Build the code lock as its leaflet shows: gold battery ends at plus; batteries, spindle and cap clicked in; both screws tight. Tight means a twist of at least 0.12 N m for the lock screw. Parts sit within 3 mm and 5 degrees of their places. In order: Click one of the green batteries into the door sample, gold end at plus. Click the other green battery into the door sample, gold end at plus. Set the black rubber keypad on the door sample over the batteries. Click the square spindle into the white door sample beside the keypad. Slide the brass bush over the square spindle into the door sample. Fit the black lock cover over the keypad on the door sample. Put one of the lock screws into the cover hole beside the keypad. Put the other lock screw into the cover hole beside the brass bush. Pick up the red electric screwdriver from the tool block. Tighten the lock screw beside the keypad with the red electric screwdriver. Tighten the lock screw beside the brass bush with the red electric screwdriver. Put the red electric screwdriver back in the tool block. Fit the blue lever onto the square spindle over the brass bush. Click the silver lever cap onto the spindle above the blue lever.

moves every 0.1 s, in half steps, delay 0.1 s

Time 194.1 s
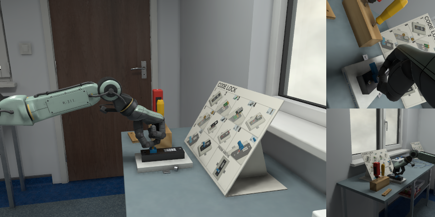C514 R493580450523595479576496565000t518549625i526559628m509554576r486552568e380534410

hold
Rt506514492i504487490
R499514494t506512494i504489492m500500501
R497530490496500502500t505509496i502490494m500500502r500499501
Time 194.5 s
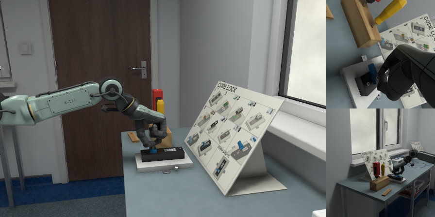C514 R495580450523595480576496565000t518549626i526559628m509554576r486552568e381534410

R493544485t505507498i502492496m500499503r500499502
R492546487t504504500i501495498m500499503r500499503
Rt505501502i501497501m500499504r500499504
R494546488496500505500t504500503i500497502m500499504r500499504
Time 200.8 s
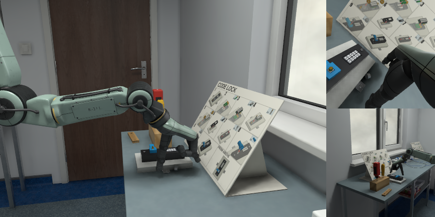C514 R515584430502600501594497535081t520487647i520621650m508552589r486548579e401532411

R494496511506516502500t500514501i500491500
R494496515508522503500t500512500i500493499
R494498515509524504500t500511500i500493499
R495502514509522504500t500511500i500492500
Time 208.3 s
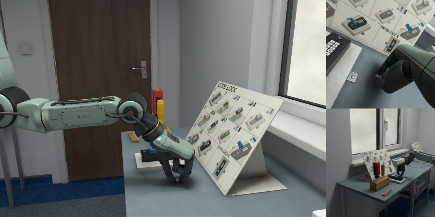C514 R512591417500600510600500501004t519539649i521571650m508553578r486550570e396533409

Rt500494500m500500505r500499507
Rt500497500i499504500r500499506
Rm500500503
Rm500500503r500500502
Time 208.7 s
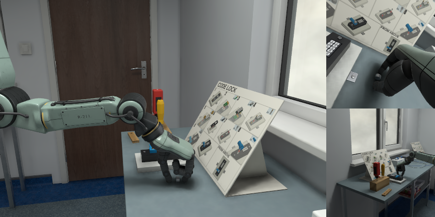C514 R512591417500600510600500501016t519532649i520581650m508553583r487548578e396533409

hold
Rm499500503
hold
Rm500500503
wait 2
R500490500
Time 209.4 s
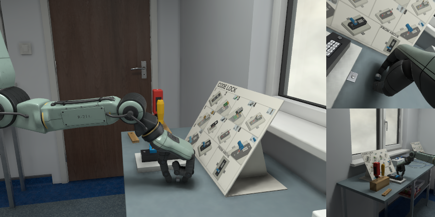C514 R512591417500600510600500501016t519531649i520581650m508552589r486548579e396533409

R500478500
R499468502500496497500
R499464502499488494500
R497472500498476486500
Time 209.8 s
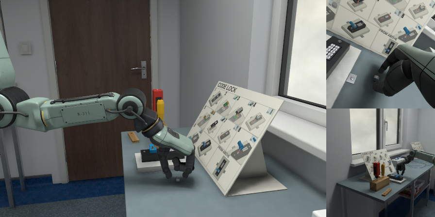C514 R512587417500600510600500502016t519531649i520581650m508552589r486548579e395533409

R496484499494466481500
R494492501492458477500
R496494502491454476500
R496496502489454474500
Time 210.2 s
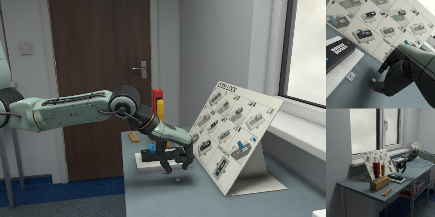C514 R512582418512599507596487526016t519531649i520581650m508552589r486548579e392533409

R496498502486456475500
R494500501483456475500
R494500501483454475500
R494502501482454474500
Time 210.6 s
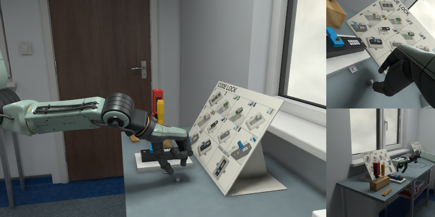C514 R511581418529596503577475559016t519531649i520581650m508552589r486548579e390534408

R497502500480456473500
R494504501477456473500
R496504499476458472500
R496508499473460473500
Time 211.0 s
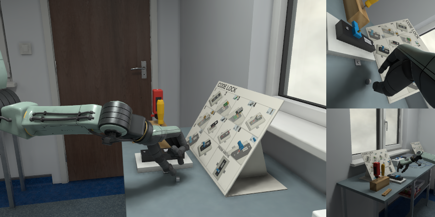C514 R511581418547588502547474584016t519531649i520581650m508552589r486548579e390534407

R496510499473460473500
R496512499475464474500
R496512499476468475500
R496514499478474479500
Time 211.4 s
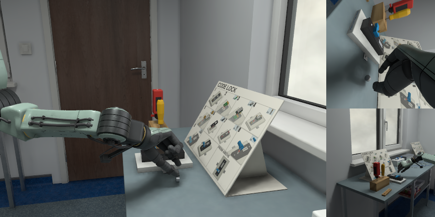C514 R511583418564577501515486598016t519531649i520581650m508552589r486548579e390534407

R497514500482482484500
R497512500488488489500
R497508500493492492500
R497504500495496496500
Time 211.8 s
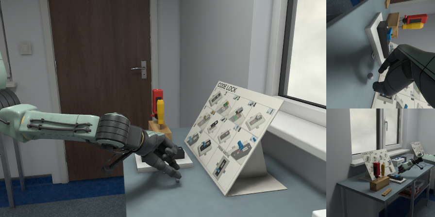C514 R510585418573568502499498600016t519531649i520581650m508552589r486548579e390534407

R500502500
hold
hold
R500504500
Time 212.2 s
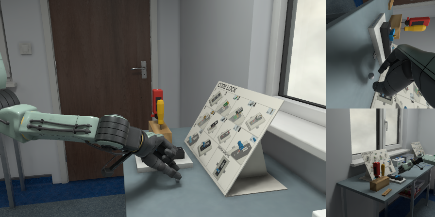C514 R510586418574567502497500600016t519531649i520581650m508552589r486548579e390534407

R500510500502498501500
R500518500
R500522500
R500520500
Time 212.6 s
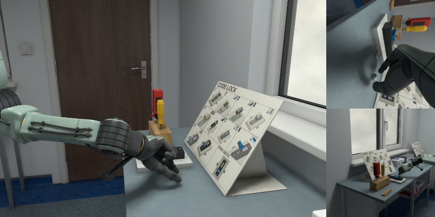C514 R510589418574567503496500600016t519531649i520581650m508552589r486548579e390533407

R502512501
R500506500
hold
R500500500
